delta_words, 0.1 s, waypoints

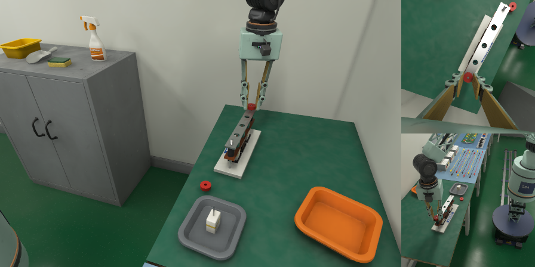R 179 406 799, 0 100 0, -100 0 8, 28. Base. Camera 543, 0 56 83, 100 0 0

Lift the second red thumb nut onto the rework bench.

R right 0 ccw 31 close 28 B500500500
